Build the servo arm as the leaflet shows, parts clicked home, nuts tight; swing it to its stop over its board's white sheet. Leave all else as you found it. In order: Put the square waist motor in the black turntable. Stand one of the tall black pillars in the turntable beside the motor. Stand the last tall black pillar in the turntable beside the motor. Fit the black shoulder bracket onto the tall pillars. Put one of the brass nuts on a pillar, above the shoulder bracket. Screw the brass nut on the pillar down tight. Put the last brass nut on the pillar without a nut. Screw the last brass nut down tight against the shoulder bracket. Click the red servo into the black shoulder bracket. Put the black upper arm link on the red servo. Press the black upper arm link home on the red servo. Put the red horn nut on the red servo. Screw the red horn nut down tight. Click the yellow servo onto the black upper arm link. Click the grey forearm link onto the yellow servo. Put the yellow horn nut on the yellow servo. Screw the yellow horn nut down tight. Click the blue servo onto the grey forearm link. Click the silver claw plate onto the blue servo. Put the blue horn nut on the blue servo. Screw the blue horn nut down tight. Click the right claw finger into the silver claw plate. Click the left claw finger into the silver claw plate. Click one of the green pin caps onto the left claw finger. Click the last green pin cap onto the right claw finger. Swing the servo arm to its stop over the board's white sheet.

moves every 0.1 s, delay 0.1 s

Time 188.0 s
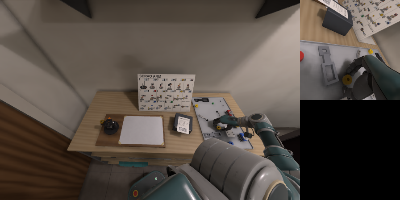C550 R622673330500600500426500567031t515523624i524569626m507569626r490540566l478539559e604604248 E471550

Rt500509500m500494499
Rt500502499i499497499m500499499
Rt501508497i499495498m499497498r500500498l501500499
Rt501513495i498493497m499494497r500500497l501500497
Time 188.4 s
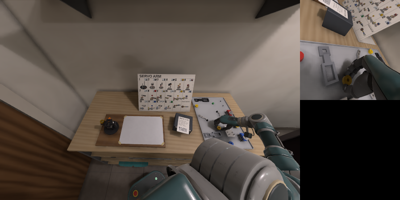C550 R622673330500600500426500567021t515527625i524563626m507563626r490540566l478539559e604604248 E471550

Rt501514495m499493497
R498498500t501509497i499495498m500496498r500500497
R498496500t501508498r500500497l500500498
R499491499l500500498
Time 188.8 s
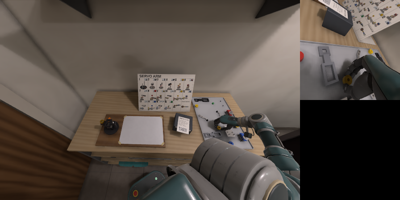C550 R622673330500600500426500567019t515529624i524562625m506563625r490540562l479539556e604604248 E471550

R499484499t501509498r500500497l500501498
R498485500
R498492500t501510498r500501497l500501498
Ri499494499m500496499l500501498
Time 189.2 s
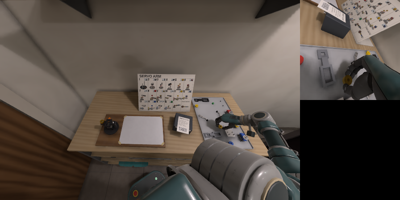C550 R622668330500600500426500567020t515528624i524562625m506563625r490540559l479540554e605601246 E471550

Rr500501498
Rt501511497m500495498r499501498l500501498
R493493500500498500500
R484482500500494500500r499501499
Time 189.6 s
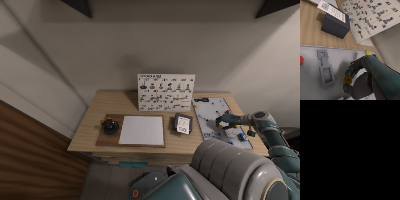C550 R622668330500600500426500567019t515529624i524562626m506563625r490541557l478542551e605601246 E471550

R471475500500488500500i499493498r500502499
R459475500500483500500t501511497
R451478500500480500500t501512497
R447481500500478500500t501513496i498493497m500494498
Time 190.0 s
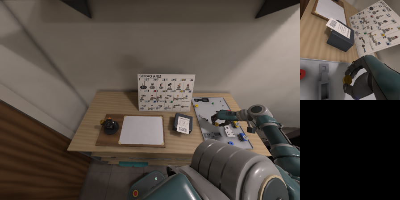C550 R608658330500600500414500551019t515529624i524562626m506563625r490543556l478542551e606598244 E471550

R445483500499477501500e503497512
R445485500499477501500e503498516
R445487501500477501500e503497520
R444488500500477501500e503496524
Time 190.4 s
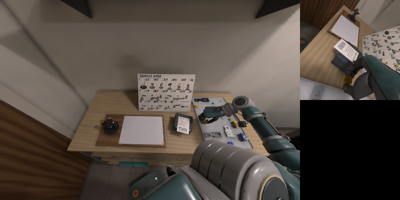C550 R585650330501600500402501518019t515529624i524562625m506563625r490543556l478542551e608596247 E471550

R444488499500477501500e503495529
R444489499500477500500e503493534
R444490500500477500500e501491540
R444490501500476501500
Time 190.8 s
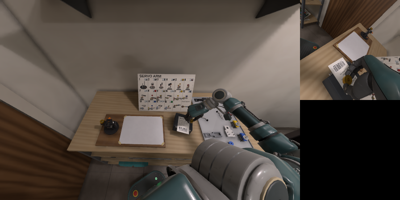C550 R558645330501600500402501479019t515529624i524562625m506563625r490543556l478542551e610592263 E471550

R451491501500479501500e505458553
R461493500500484500500e505439554
R468496498500487501500e497443549
R469496499500487501500e488455546
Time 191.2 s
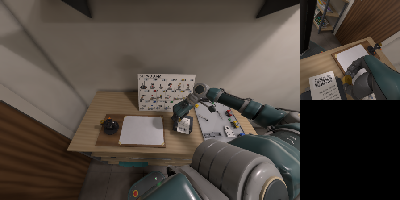C550 R542642330501600500411501455019t515529624i524562625m506563625r490543556l478542551e611576281 E471550

R461494500500484501500e476456555
R451493500500480501500e463458563
R445494499500477500500e454471561
R443494499500477500500e450488553
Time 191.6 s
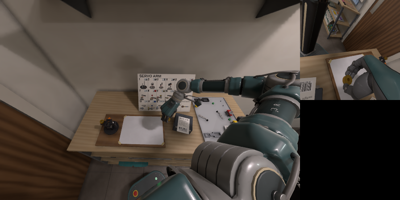C550 R523640330501600501426501433019t515529624i524562625m506563625r490543556l478542551e600556305 E471550

R443495498500477501500e448500546
R444495498500477501500e448506539
R445495498500476501500e442503535
R444495499500476501500
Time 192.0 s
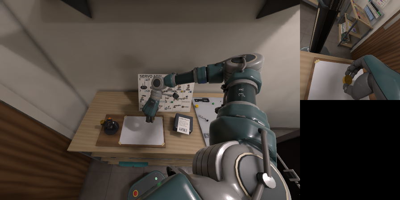C550 R496638329501600500459501409019t515529624i524562625m506563625r490543556l478542551e570554330 E471550

R444496499500477501500
R444497498500477501500e431504519
R445498499501477500500e429503512
R444499499501477500500e428507506
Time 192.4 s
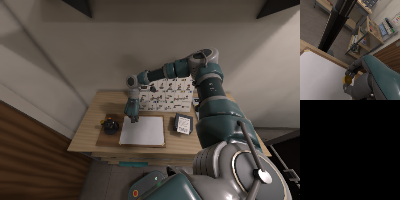C550 R474637329500600500489500401019t515529624i524562625m506563625r490543556l478542551e548555337 E471550

R445500498501476500500e429510500
R445501498501477501500e428509493
R450506498500479501500
R456508498500481500500
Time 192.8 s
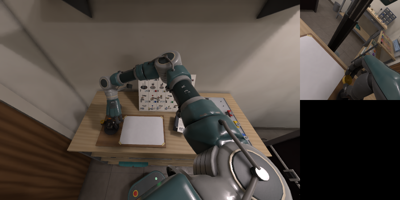C550 R451637329500600500524500403019t515529624i524562625m506563625r490543556l478542551e517557337 E471550

R469512498501487500500
R482516498501492500500
R493512499
R498505499
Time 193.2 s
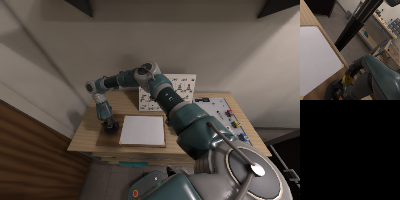C550 R439643328500600499540499409019t515529624i524562625m506563625r490543556l478542551e497566330 E471550

R500500499501500501500
hold
R500499499
Re496500499
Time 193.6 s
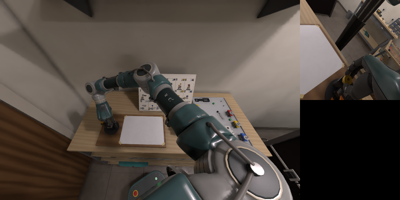C550 R439643329499600500541500409019t515529624i524562625m506563625r490543556l478542551e497565330 E471550

hold
R500500498
R500501497500499500500
R500503497
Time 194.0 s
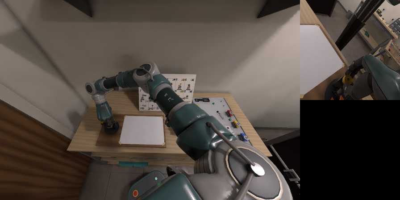C550 R439643329499600500541501409019t515529624i524562625m506563625r490543556l478542551e497565330 E471550

R500503498
R500503499
R500503499
R500503498
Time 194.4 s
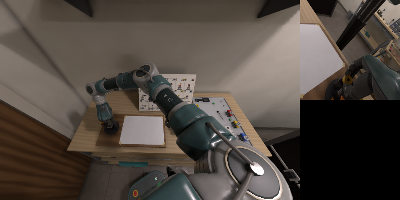C550 R439645328499600500541500409019t515529624i524562625m506563625r490543556l478542551e497566330 E471550

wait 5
R500500498
hold
R501499498
hold
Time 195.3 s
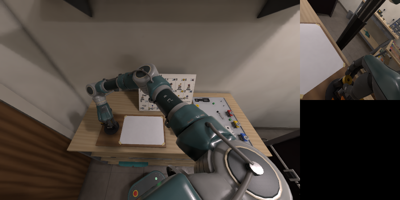C550 R439646328499600500541500409019t515529624i524562625m506562625r490543556l478542551e497567329 E471550

R500499498
hold
R500501498
R500504498500502499500
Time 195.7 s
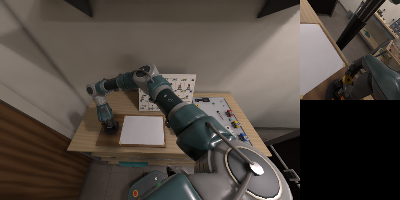C550 R439645328499600500541500409019t515529624i524562625m506562625r490543556l478542551e497567330 E471550

R500504498500519499500e508503504
R500502498500540500500e530498512
R500502498500550501500
R500502499500551500500e545497514
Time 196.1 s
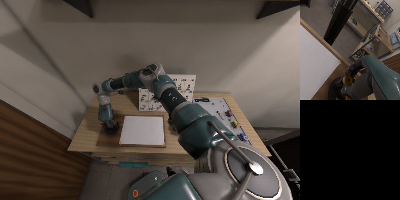C550 R439647328500600501504501400019t514528624i524562625m506562625r490543556l478542551e503567332 E471550

R500502499500548500500
R500502499500545500500e537490508
R501502499500541501500
R501502499500538501500e523483504
